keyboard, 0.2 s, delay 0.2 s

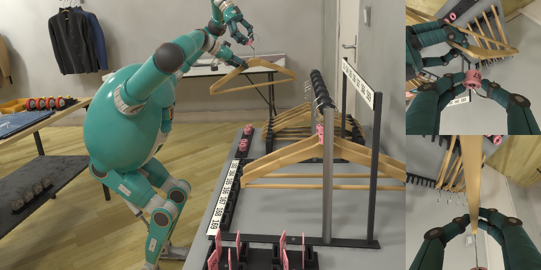R 148 240 1497, 74 57 35, -41 -3 91, 6, tips 0 -11 145, 12 12 146, -12 12 146. L 171 134 1515, 44 82 -37, 73 -9 67, 24, tips 0 21 145, 12 -21 146, -12 -21 146. Base. Camera 547, -3 33 94, 99 10 0

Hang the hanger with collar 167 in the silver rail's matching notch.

R> x6 L> d3 f9 w1 i4 e3 l7 x15
